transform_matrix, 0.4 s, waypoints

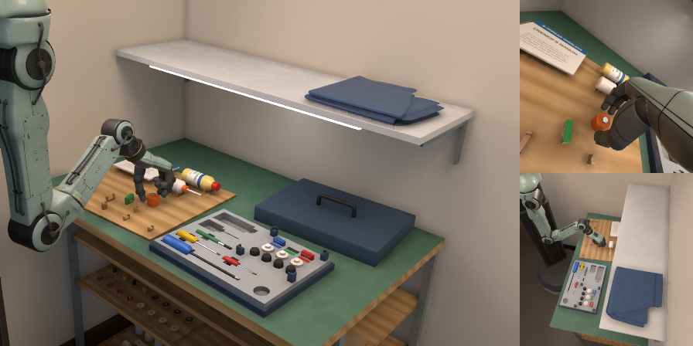R 329 341 848, 0 0 -100, 79 61 0, 47, tips 19 23 149, 31 89 150, 9 90 150, -14 48 79. Base. Camera 467 -1253 1625, 11 91 -40, 99 -9 6
matrix: -0.609 0.793 -0.002 0.329 0.793 0.609 0.000 0.341 0.001 -0.001 -1.000 0.848; gripper: 0.047; thumb: 0.019 0.023 0.149; index: 0.031 0.089 0.150; middle: 0.009 0.090 0.150; ring: -0.014 0.048 0.079
base: 0.000 0.000 0.000

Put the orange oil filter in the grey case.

matrix: -0.609 0.793 -0.001 0.329 0.793 0.609 0.000 0.341 0.001 -0.001 -1.000 0.843; gripper: 0.027; thumb: 0.020 0.036 0.149; index: 0.030 0.082 0.150; middle: 0.009 0.081 0.150; ring: -0.014 0.048 0.080
